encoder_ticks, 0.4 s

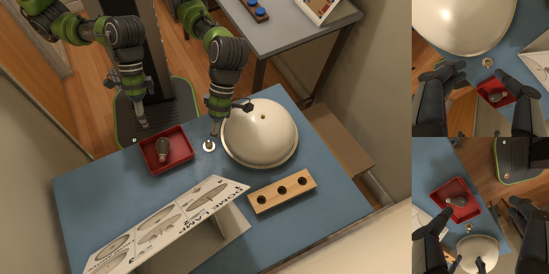R joints -46 4 110 -31 -89 -130, 419 54 148, -1 2 -100, -99 17 2, 100, tips 0 -59 146, 12 58 147, -12 58 147. L joints 10 3 108 23 -82 144, 514 258 132, -5 1 -100, 87 -49 -5, 49, tips 0 34 145, 12 -33 147, -12 -33 146. Torso joints 659. Base. Camera 933 168 868, -46 5 -89, 20 98 -5
1523,2090,3301,1696,1039,567,100,0,-59,146,12,58,147,-12,58,147,2164,2082,3282,2313,1111,3686,49,0,34,145,12,-33,147,-12,-33,146,659,0,0,2048

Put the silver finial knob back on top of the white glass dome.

1515,2089,3300,1679,1034,568,100,0,-59,146,12,58,147,-12,58,146,2089,2069,3198,2300,1203,3656,50,0,35,145,12,-33,147,-12,-33,146,659,0,0,2048
